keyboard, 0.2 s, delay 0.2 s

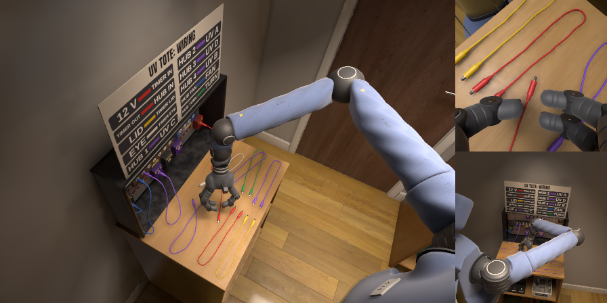R 40 1078 543, 2 93 -37, -98 -5 -19, 19, tips 0 -21 159, 15 20 160, -15 20 160. Base. Camera 1132, 5 79 61, 100 -7 0

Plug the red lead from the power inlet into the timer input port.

> d1 f5 s3
